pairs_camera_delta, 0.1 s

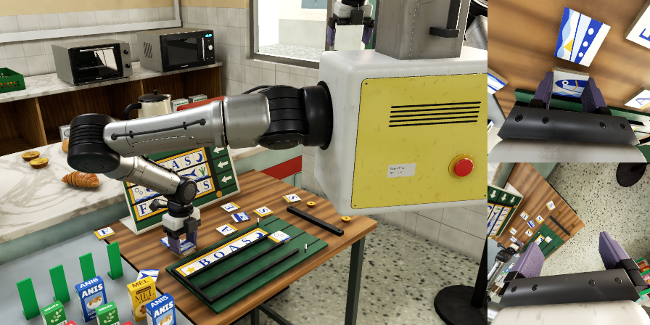R 306 -358 1232, 0 82 57, 99 -6 10, 94. L -171 231 1200, 1 93 37, 69 -28 67, 49. Base. Camera 697, -2 -92 -39

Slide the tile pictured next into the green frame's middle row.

R: position x=+0 y=+0 z=+0 | L: position x=+12 y=-27 z=-7 rotation rx=+0.1 ry=+0.0 rz=+0.0 grip=-9 | base forward=+0 left=+0 turn_left=+0.0
